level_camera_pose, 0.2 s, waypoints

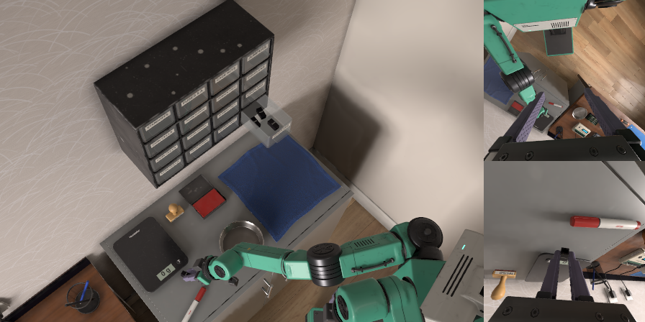R -150 1508 384, -55 83 9, -40 -17 -90, 15. L 208 1019 157, 0 100 0, -6 0 -100, 80. Camera 1551, 1 88 47, 100 -1 0
R462877346445583509460483410015 L552755289500600500494500400080

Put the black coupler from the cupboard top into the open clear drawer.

R465859353451587503466484407000
